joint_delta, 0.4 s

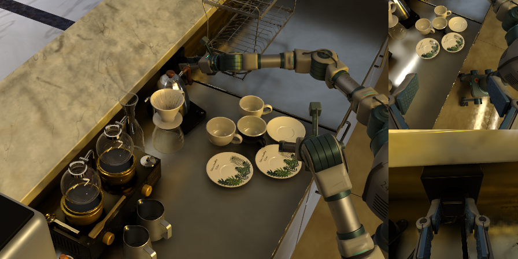R joints 94 71 -90 71 -143 34 60, 681 -673 968, 81 -45 -38, -49 -87 0, 35. L joints 131 43 -67 85 -37 92 -25, 387 113 1318, -5 -73 -68, -100 8 -1, 96. Torso joints 251. Base. Camera 671 1054 2286, -1 -72 -70, -100 0 2

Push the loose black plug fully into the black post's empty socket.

R497482502466494481501491 L498497498497499500498500 B500500500
